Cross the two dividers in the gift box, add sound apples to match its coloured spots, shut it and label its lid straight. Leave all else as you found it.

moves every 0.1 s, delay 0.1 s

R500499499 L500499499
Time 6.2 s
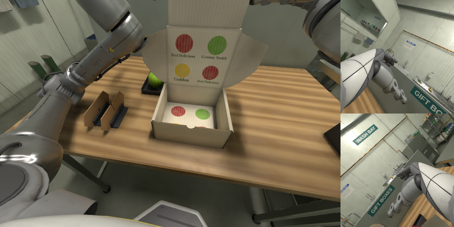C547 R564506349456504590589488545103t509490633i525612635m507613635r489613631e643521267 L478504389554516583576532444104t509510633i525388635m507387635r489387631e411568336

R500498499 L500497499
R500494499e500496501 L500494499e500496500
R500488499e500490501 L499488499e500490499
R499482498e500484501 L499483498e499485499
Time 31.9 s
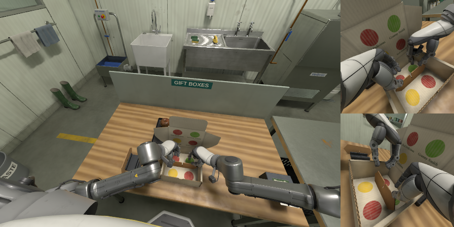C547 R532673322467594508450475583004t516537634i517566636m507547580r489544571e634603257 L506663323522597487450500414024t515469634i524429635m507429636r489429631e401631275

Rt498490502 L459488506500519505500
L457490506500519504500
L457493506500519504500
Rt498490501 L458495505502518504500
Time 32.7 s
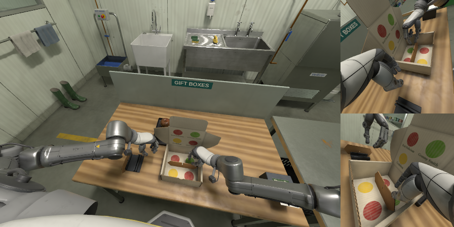C547 R533673322467594508450475583005t516535634i517566636m507547580r489544571e634603258 L473658327502599487413495452024t515469634i524429635m507429636r489429631e369591287

L466502498506518502500
L468503495506518502500
L470504493507517501500
L472505491508517501500
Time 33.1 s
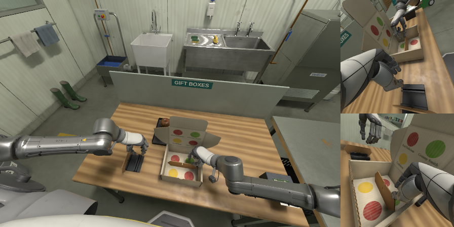C547 R533673322467594508450475583005t516535634i517566636m507547580r489544571e634603258 L459659326497600496403496476024t515469634i524429635m507429636r489429631e363575286

L473505488509517501500
L476506486509517500500
L478507483509517499500
L479507482509516499500
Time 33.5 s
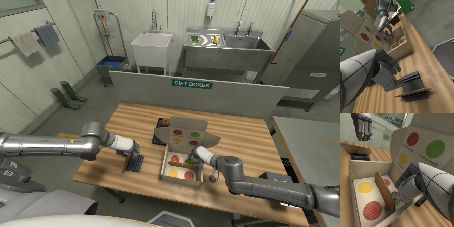C547 R533673322467594508450475583005t516535634i517566636m507547580r489544571e634603258 L449661323497600508400497497024t515469634i524429635m507429636r489429631e359567283

L481507481508515499500
L483507482508514499500
L487506486507511500500
L491504490504508500500
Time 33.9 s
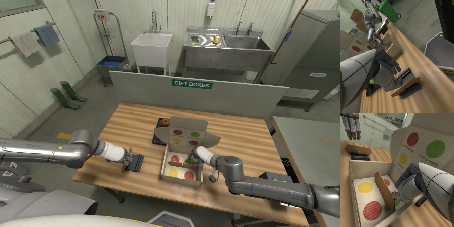C547 R533673322467594508450475583005t516535634i517566636m507547580r489544571e634603258 L440665316502597523402498520024t515469634i524429635m507429636r489429631e357558279

L496502494502504500500
L499500498
hold
hold
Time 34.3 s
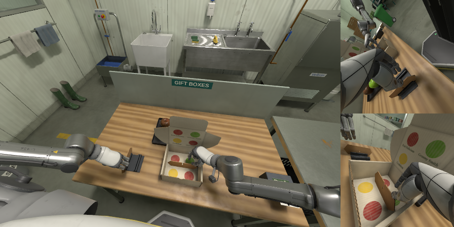C547 R533673322467594508450475583005t516535634i517566636m507547580r489544571e634603258 L438666314504597525403497525024t515469634i524429635m507429636r489429631e357557279

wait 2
L502499499
hold
L502500499
hold
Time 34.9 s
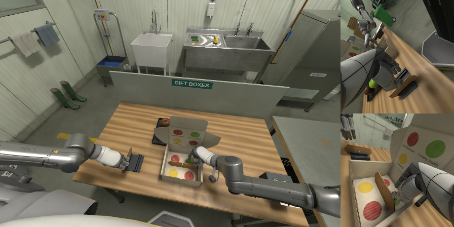C547 R533673322467594508450475583005t516535634i517566636m507547580r489544571e634603258 L439666314504597525403497525024t515469634i524429635m507429636r489429631e357557279

hold
hold
L501509501500501500500t500498501i500502501m500503500r500503500
L501520504t500498500i500501500m500501500
L502524506500501500500t501491498i500505499m500504499r500502500
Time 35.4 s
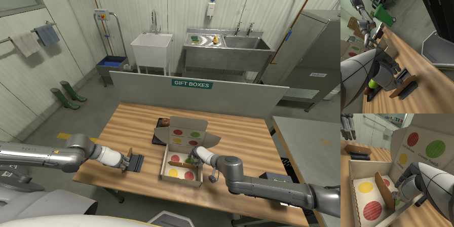C547 R533673322467594508450475583005t516535634i517566636m507547580r489544571e634603258 L439668315504597525403497526022t515468634i524430636m507431636r489430631e357561280

L502523505t500499500i500502500m500501500
L501521505t500495499i500504499m500502499
L501519504t499504501i500499500m500499500
L501511502t500502501
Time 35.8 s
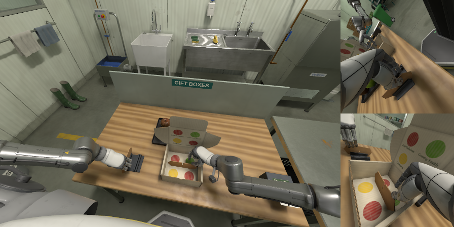C547 R533673322467594508450475583005t516535634i517566636m507547580r489544571e634603258 L439677317504597525404497527016t516465634i524433635m507433635r489432631e359567282

hold
hold
Rt499492503
Lt500498500m500501500r500502500
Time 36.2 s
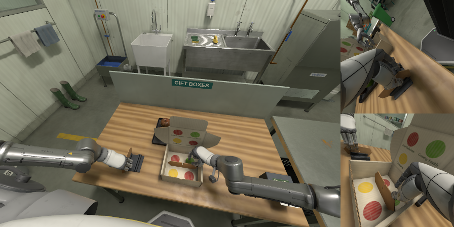C547 R533673322467594508450475583005t516535634i517566636m507547580r489544571e634603258 L439680317504597525404497527018t516467634i524432635m507432635r489432631e360569283

Lt501494500i500503500m500504500r500505500
Lr500505500
Rt499490501 Lt501495500i500504500m500505500r500505500
Lt501495500i500504500m500505500r500505500
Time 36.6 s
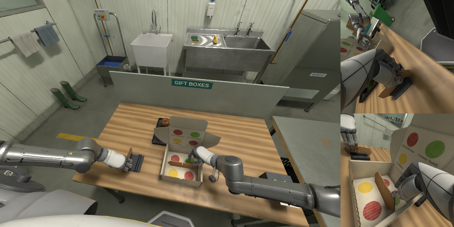C547 R533673322467594508450475583004t516536635i517566636m507547580r489544571e634603258 L439680318504597525404497527009t517461634i524435635m507436635r489437631e360569283

Lt501496500i500504500m500505500r500505500
Rt498490501 Lt501495500i500504500m500505500r500505500
R500505498 Lt500500499i500504500m500505500r500504500
L501498500i500504500m500504500
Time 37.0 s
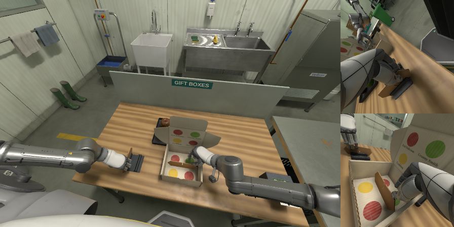C547 R533673322467594508450475583005t516535635i517566636m507547580r489544571e634603258 L439680317504597525404497527001t517458635i525440635m507442636r489443632e360569283

L501492500t500501500i500505500m499500500
Rt499491501 L501484499t501495499i500501500m500501500r500503500
L503480499t502486496i499503498m500503498
L509479500500500499500t502479492i498507496m500506497
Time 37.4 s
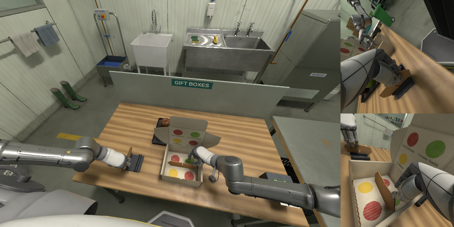C547 R533673322467594508450475583005t516535634i517566636m507547580r489544571e634603258 L439676317504597525404497527000t517459635i525442636m507443636r489445632e359567282

L524482501499500498500t502480492i498510496r500504498
L538485501498500498500t502481492m499506497
L548485499t502482493i499511496
L550482498499501499500t502482493r500502499
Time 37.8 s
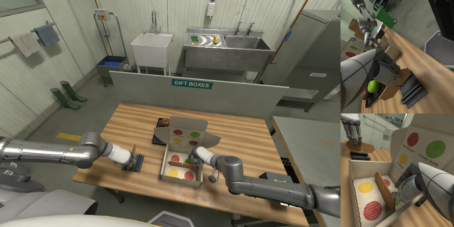C547 R533673322467594508450475583006t516534634i517566636m507547580r489544571e634603258 L451669318506597523404499527000t517456634i524441635m507444635r489447631e360568284

L550478495t502482493i498511495
L550475493500500499500t502481492
L550477491t502481493
L551481489t501482493
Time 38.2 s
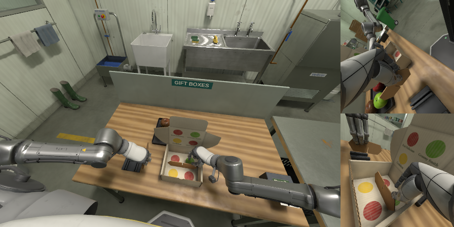C547 R533673322467594508450475583006t516535634i517566636m507547580r489544571e634603258 L474659316507597523404500527000t517456634i524441635m506444635r489446631e367585289

L553487489501501500500t501482493
Rt499492502 L554491490t501482493
L555496489501501501500t501482493
L554499489501500501500t501482493
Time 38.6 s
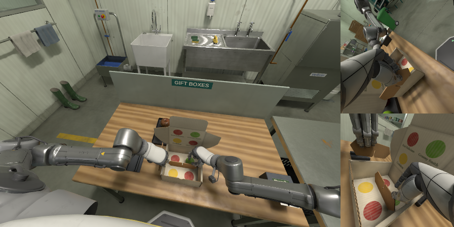C547 R533673322467594508450475583005t516535634i517566636m507547580r489544571e634603257 L496655311506597523404499528000t517456634i524441635m506444635r489446631e384605297

L551500490502500501500t501482493
L546500491t501482493
L536501492501500501500t501482493
L525500494t501482493
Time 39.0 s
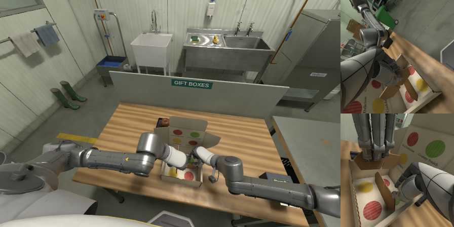C547 R532673322467594508450475583005t516536634i517566636m507547580r489544571e634603257 L515655308504597525404497528000t517456634i524441635m506444635r489446631e404618302

L512500496t501482493
L504500499t501482493
Lt501482493
Lt501482493
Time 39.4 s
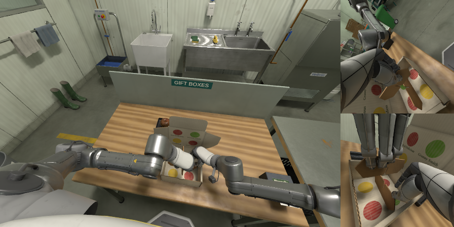C547 R532673322467594508450475583005t516536634i517566636m507547580r489544571e634603257 L519656307504597525404497528000t517456634i524441635m506444635r489446631e408620303

L499499499t500482493
Lt500482493
L499503501501502499500t500482493
L499511504503504497500t500482493
L498517505504505496500t500482493
L498520504503504496500t500482493
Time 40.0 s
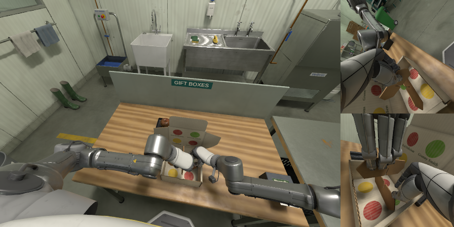C547 R532673322467594508450475583005t516536634i517566636m507547580r489544571e634603257 L518659309507596528405498531000t517456634i524441635m506444635r489446631e405619301

L499519502502503498500t500482493
L499516501501501499500t500482493r500503499
L500514500t500482493
L500513499t500482493m500505498
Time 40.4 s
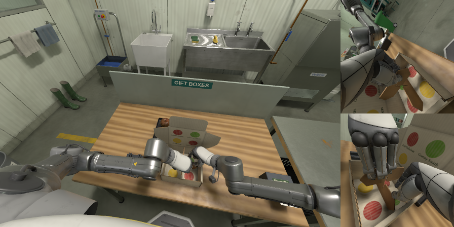C547 R532673322467594508450475583005t516536634i517566636m507547580r489544571e634603257 L518666310511595529406500534000t517456634i524441635m506444635r489447631e404621298

L500514499t500482493
L499516499t500482493
L499518499t500482493
L500519499t499482493
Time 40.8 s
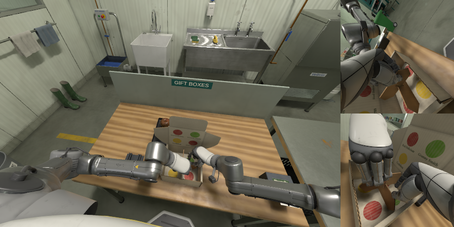C547 R532673322467594508450475583005t516536634i517566636m507547580r489544571e634603257 L518673310511595529406500534000t517457634i524441635m507444635r489447631e404623296

R500502499 L500517499t499482493
R500498498t498490502 L500513500t499482493
R500493499 L499510500t499482493
R500488499t499493501 L499509499t499482493
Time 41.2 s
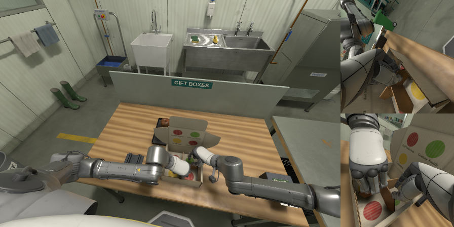C547 R532673321467594508450475583010t515531635i517566636m507547580r489544571e634603257 L519679310511595529406500534000t517457634i524441635m507444635r489447631e405624293

R499488499t500502500 L499507498t499482493
R499492498t501507499 Lt499482493
Rt502508499 L499502499t499482493i499510496
Lt499482493
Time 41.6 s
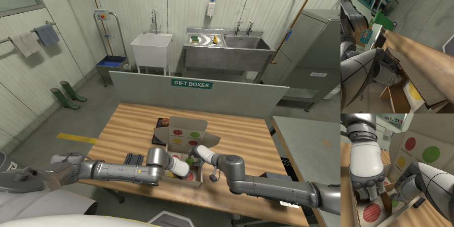C547 R532669321467594508450475583011t515530636i517566636m507547580r489544571e635601258 L518681310511595530406501534000t517457634i524441635m507444635r489447631e405625293

Lt499482493
Lt499482493
Lt499482493
R500500500 Lt499482493
Lt499482493
Lt499482493
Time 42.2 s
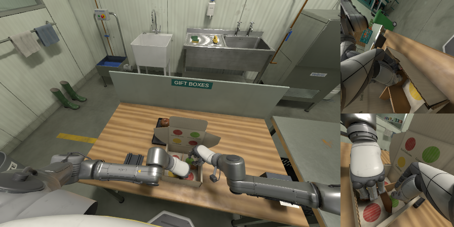C547 R532669322467594508450475583005t516535635i517566636m507547580r489544571e635601258 L518681310511595530406501534000t517457634i525441635m507444635r489447631e405625293

Lt499482493
Lt499482493r500503498
R500498499 Lt499486495i498508497m500504498r500502499
R502489499 Lt500495498i499503499m500501499r500501500
R506480498 L499501499t500501500i500499500m500499500r500499500
R512476497499503503500 Lr500499500
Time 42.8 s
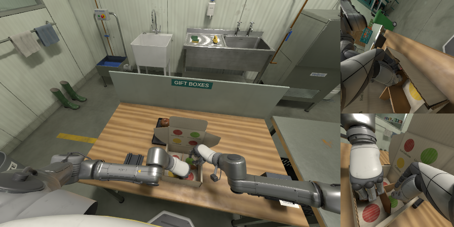C547 R533666322467594508450475583005t516535635i517566636m507547580r489544571e636600258 L518681310511595530406501534000t517458634i524441635m507444635r489447631e405625293

R519477496498507507500e516489480 Li501499500m500499500r500498500
R533482493498511510500e520495459 Lt500501500i500499500m500499500
R547486489498514511500 L500498499t500503500i500497500m500497500r500497500
R551486483497516511500 L500489499t499507500i500493500m500491500r500492500
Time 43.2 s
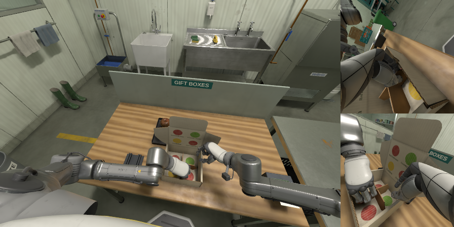C547 R546657319457590511466472590005t516535635i517566636m507547580r489544571e645594243 L518681309511595529406500534004t517460634i525439635m507442635r489445631e405625292

R549484478497517511500 L500480499t498510500i500490500m500488500r500485500
R545482475497517511500 L499475499r500488500e499496506
R543481475497518510500 L497473500500498500500t499504500i500497500r500492500e498496505
R541480477497517508500 L490470503499493499500e491495498
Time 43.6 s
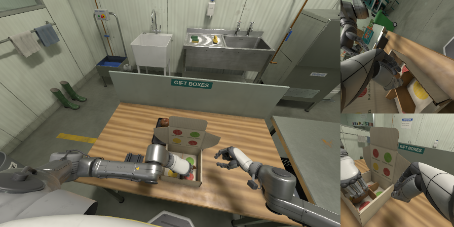C547 R565649310447583518492474596005t516535635i517566636m507547580r489544571e650591215 L518672310511595529406501533023t515469634i525429635m507430635r489430631e403623295

R539481481497516506500 L481469507497487498500
R531485486498513505500 L466475512496484497500
R522489490499510503500 L454483517497483497500
R511494495499506502500 L448490521497485497500
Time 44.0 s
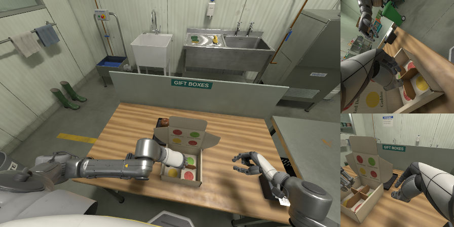C547 R578643305445580526512477597005t516535635i517566636m507547580r489544571e650586198 L505662315509596527401505513023t515469634i525430635m507430635r488429631e391618289

R503497498 L447496523497486497500
L447500525497486498500
L449502526498486498500
L451502529497486498500
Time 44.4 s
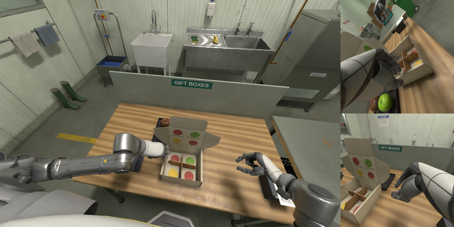C547 R580642305445579526514478596005t516535635i517566636m507547580r489544571e650585197 L487661323507597524401509495023t515469634i525430635m507430635r488429631e379609282

L454502533497485498500
R500500499 L460501539497483498500
L468501544496482497500
L483501549495482496500
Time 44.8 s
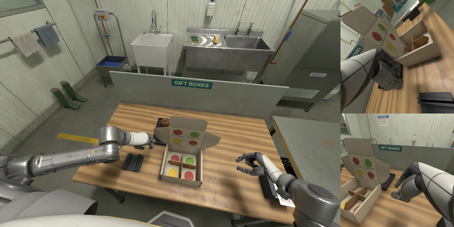C547 R580642305445579526515478596005t516535635i517566636m507547580r489544571e650585197 L468662341506598520406512469023t515469634i525430635m507430635r488429631e369598278

L497501552495483497500
L516501549496487498500
L532501543497491498500
L541502534
